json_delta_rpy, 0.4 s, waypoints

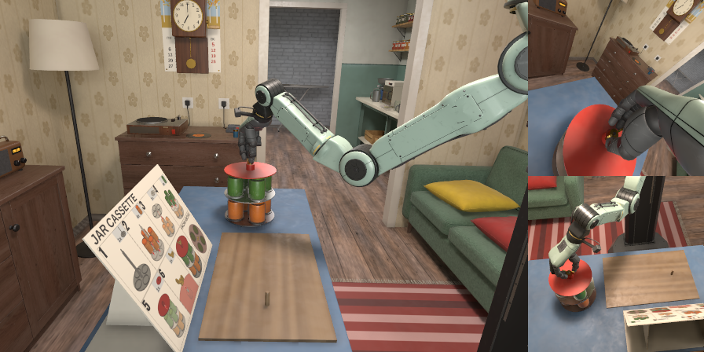R 651 -445 233, 1 0 -100, 38 -93 0, 23, tips 18 33 148, 30 74 149, 9 77 150, -13 49 76. Base. Camera 599 692 563, 0 -94 -33, -100 -1 2

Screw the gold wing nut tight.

{"arm": {"position": {"x": -1.2, "y": -1.6, "z": -1.1}, "rotation": {"roll": 0.0, "pitch": 0.2, "yaw": -21.4}, "grip": 0.19, "thumb": {"thumb_x": 1.1, "thumb_y": 0.3, "thumb_z": 0.0}, "index": {"index_x": 0.0, "index_y": 0.8, "index_z": 0.0}, "middle": {"middle_x": -0.7, "middle_y": -2.9, "middle_z": -0.7}, "ring": {"ring_x": 0.0, "ring_y": -0.2, "ring_z": 1.0}}, "base": {"forward": 0.1, "left": 0.0, "turn_left": 0.0}}
